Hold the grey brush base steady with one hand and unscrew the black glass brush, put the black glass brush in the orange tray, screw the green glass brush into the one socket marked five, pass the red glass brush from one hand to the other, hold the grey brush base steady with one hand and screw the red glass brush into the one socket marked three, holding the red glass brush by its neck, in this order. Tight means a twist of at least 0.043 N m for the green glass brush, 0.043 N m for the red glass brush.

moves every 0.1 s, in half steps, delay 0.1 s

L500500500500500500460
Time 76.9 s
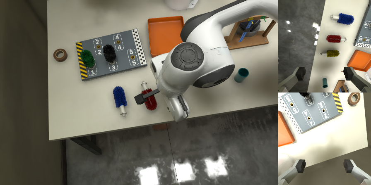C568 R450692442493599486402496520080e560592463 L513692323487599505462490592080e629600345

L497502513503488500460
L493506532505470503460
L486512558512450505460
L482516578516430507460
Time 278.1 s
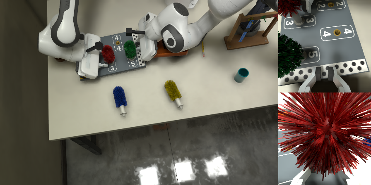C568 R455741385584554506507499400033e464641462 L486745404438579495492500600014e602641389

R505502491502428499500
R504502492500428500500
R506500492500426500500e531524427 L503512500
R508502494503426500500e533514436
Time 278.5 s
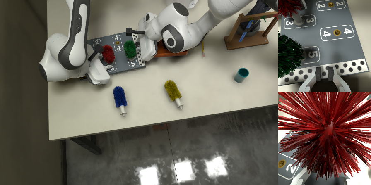C568 R455741383569554548558499418033e467649444 L486745404438579495492500600014e602641389

R509502495503426500500e533500446
R510500494500426500500
R509502498500428500500
R510502502500432500500
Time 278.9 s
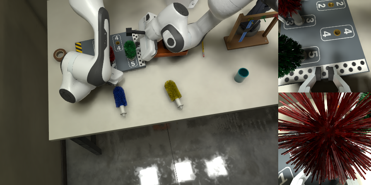C568 R456741382533554577592500461033e474649432 L486745404438579495492500600014e602641389

R508502506500446500500
R504500507498464501482 L503514500
R501500504498482501500
R501500502500494500500
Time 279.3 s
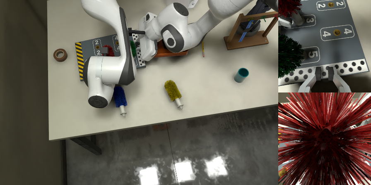C568 R457741383500554584600500500033e478642430 L486745404438579495492500600014e602641389

hold
L503514497
hold
R501500502500500500497 L502512499
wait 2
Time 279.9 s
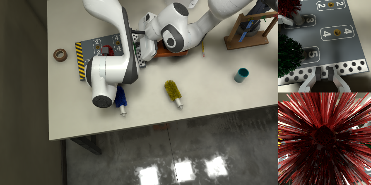C568 R457741383497554584600500504017e479641430 L486745404438579495492500600014e602641389

R500500503499518498500e488512507
R498500501499536498500e482522510
R498498501500552500500e481526511
R498498501500560500500e477526516
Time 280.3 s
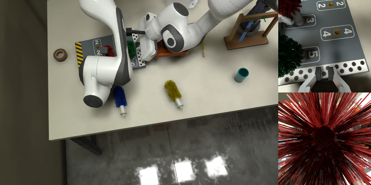C568 R457741383512554583599500486017e477644431 L486745404438579495492500600014e602641389

R498500501500562500500
R500500503499564498500
R500498503499564498500
R500498503500564500500
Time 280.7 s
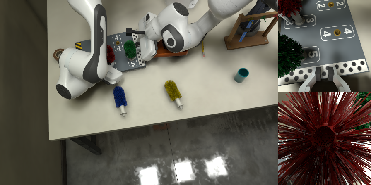C568 R457741384549554568581500441017e472648436 L486745404438578495492500600014e602641389

R501500502499564498500e471494558
R501500502499564498500e471488566
R501498502499562498500e477480569
R501498502499562498500
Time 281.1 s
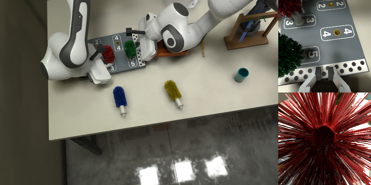C568 R457742384575554538544500410017e466647447 L486745404438579495492500600014e602641389

R501498502499564498500
R503500503500564500500
R503500503500562500500
R503500503499562498500e505464571 L503514497
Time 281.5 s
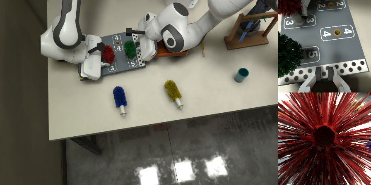C568 R457742384584554498497500400017e464640463 L486745404438579495492500600014e602641389

R503500503499562498500e509466570
R503500503500562500500e514464564
R504500502500562500500 L503514497
R504500502500562500500
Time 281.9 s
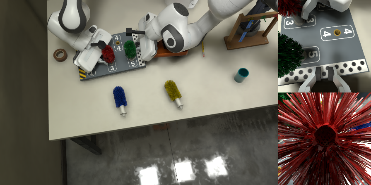C568 R457742385573554459451500413017e466632477 L486745404438578495492500600014e602641389

R503498500500562500500
R503498500500560500500
R503498500500550500500
R502498499502536499516e498518541
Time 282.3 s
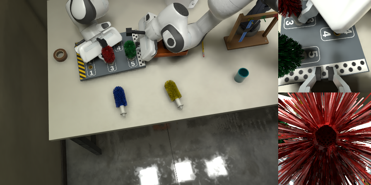C568 R457742385547554430417499444017e469628489 L486745404438579495492500600014e602641389

R502498499502518499500e496514524
Re500502506
hold
hold
hold
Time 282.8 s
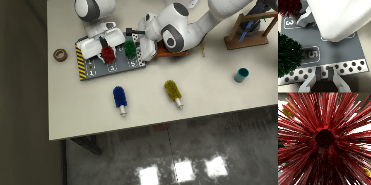C568 R457741385538554425411500455033e468631495 L486745404438578495492500600014e602641389

R497500503499486498500 L503514500
R494500505499468498500
R491500505500450500500
R493500504500436500500 L503514497
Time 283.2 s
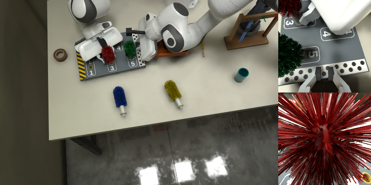C568 R456741385550553432419500441033e469629491 L486745404438579495492500600014e602641389

R494500500500430500500
R495500497500428500500
R498500494500428500500 L504512499
R499502493501428502500
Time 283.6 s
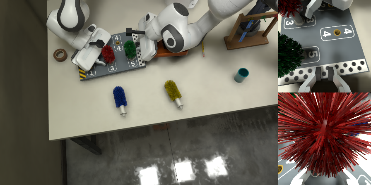C568 R455741385578553466461500408033e466632478 L486745404438578495492500600014e602641389

R501502492501428502500e487552425
R501502492500428500500
R502502493500428500500 L503514500
R505500491502426499500
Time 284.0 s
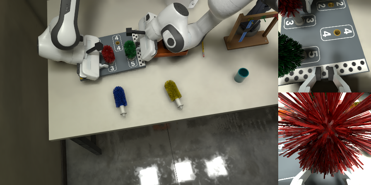C568 R455741384583554511514499401033e463642462 L486745404438578495492500600014e602641389

R505502491502426499500
R506504492502426499500 L502512499
R506502492500426500500e529522429
R508502494500426500500e532512439
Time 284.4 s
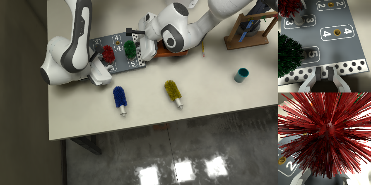C568 R455741383565554553564499423033e467649444 L486745404438579495492500600014e602641389

R506500495501426502500e533498446 L503512500
R510500494501426502500
R510502499500428500500
R508502504500434500500
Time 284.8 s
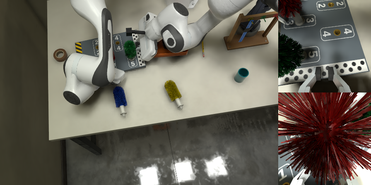C568 R456741382527554580595500467033e474649432 L486745404438579495492500600014e602641389

R505502506500448500500
R505500506500462500481
R502500506498480501500 L502514499
hold
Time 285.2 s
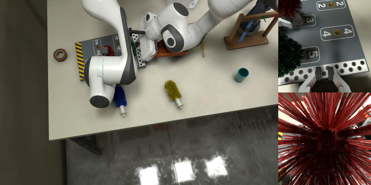C568 R457741384498554584600500503032e478642430 L486745404438579495492500600014e602641389

R500502500
L503512497
hold
R501498502500500500496
hold
L504514499
R501498502500504500500
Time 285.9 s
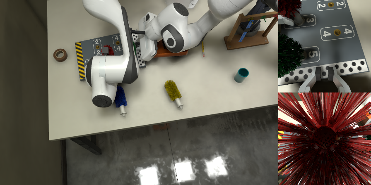C568 R457742384497554584600500504017e478641430 L486745404438579495492500600014e602641389

R500498500500518500500e490514506
R500500500500534500500
R500500500499550498500
R500498500500558500500
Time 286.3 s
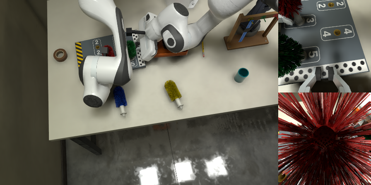C568 R457742384512554583599500486017e477644431 L486745404438578495492500600014e602642389

R498498501500562500500
R498498501499564498500
R498500501499564498500e471512543
R498500501500562500500e470506551
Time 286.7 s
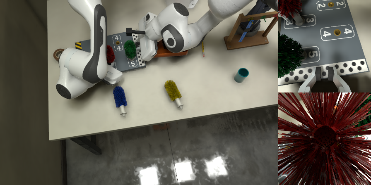C568 R457742384549554568581500441017e472648436 L486745404438578495492500600014e602642389

R498498501500562500500
R500498503499562498500
R500498503499562498500
R500498503500564500500
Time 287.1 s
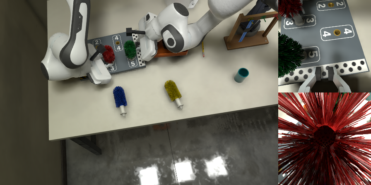C568 R457742384575554538545500411017e466648447 L486745404438578495492500600014e602642389

R500498503500564500500e489466577
R500498503500564500500e493466579
R500498503498562501505
R501498502498560501500
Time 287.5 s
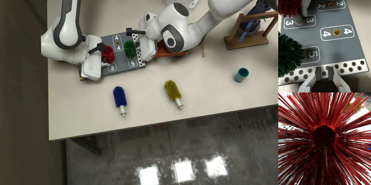C568 R457742384584554498498500400018e463641463 L486745404438578495492500600014e602642389

R501498502500552500500
R501500502500544500500
R501498502500538500500
R501498502500538500500
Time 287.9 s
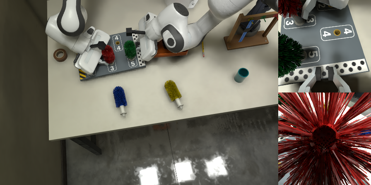C568 R457742385578554468461500408017e465634475 L486745404438578495492500600014e602641389

R501498502500538500500e509484539
R501498502500538500500
R501498502500534500500
R503498500500528500500
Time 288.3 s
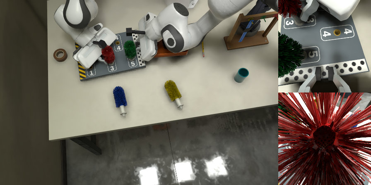C568 R457742385565554447437500423017e467630483 L486745404438578495492500600014e602641389

R502498499500516500500
R502498499500506500500
hold
hold
R502500499500514500500
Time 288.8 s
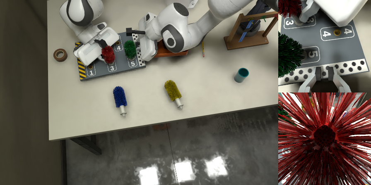C568 R457742385560554440429500430017e468629486 L486745404438578495492500600014e602641389

R502500499500526500500
R502498499500532500500
R500498500500532500500
R500498500500528500500
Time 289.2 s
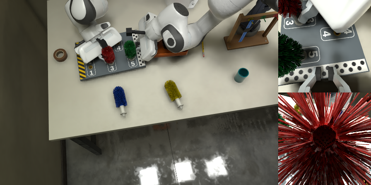C568 R457742385549553432419500442017e468629490 L486745404438578495492500600014e602641389

R500498500500518500500
R500498500500510500500
hold
hold
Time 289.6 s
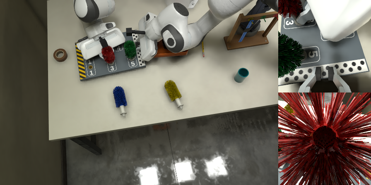C568 R457742385538554425411500455017e468631495 L486745404438578495492500600014e602641389

R500500500500500500523
hold
hold
hold
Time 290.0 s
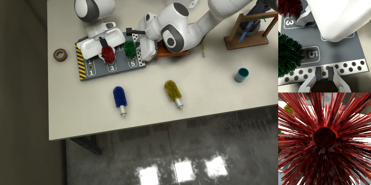C568 R457742385538554425411500455033e468631495 L486745404438578495492500600014e602641389

hold
hold
R498500504 L504510499499500498540
R490496519 L504490499499498498540
R481492537 L510464499499498498540
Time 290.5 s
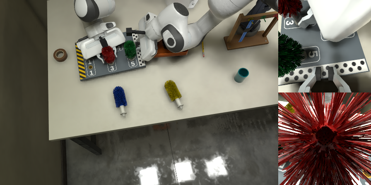C568 R457742386538554425411500455040e468631495 L487745403438579494492501600021e602641389

R474482550e523476530 L517430504500500500540
R474468553 L525412502500500500527
R475440547501500502500 L531406503
R480412535504500502530 L532406504
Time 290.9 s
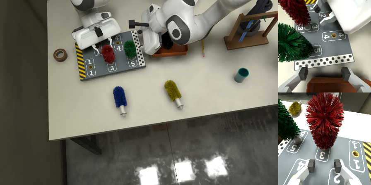C568 R452736396538554425411500455040e473625500 L491730404438578494492500600070e607630389

R485398528514498507500 L531408503
R488400523523498512500 L531414503
R493420516523498512500e595416449 L525430502
R496446508521500509500e573446457 L517452501
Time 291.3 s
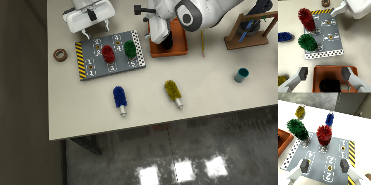C568 R448715402534565432411499455070e492604496 L498710405438578494492501600070e617615384

R498474504e539472475 L508478501
R502490499e512492490 L502492499502500499500
Re498500501
R502500499
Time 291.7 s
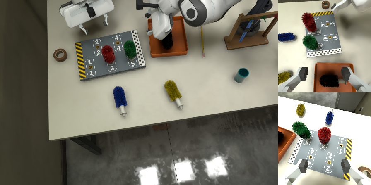C568 R448710403532570437411500455070e502597490 L499706404439579495491500600070e621610382

hold
L500500500
hold
hold
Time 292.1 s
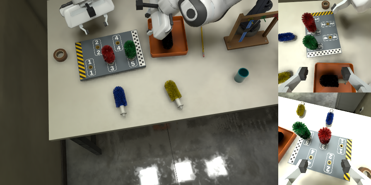C568 R448710403532570436411500455070e502597490 L499706405439579495492500600070e621610381

hold
hold
hold
hold
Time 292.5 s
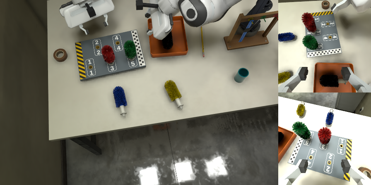C568 R448710403532570436411500455070e502597490 L499706405439579495492500600070e621610381

done
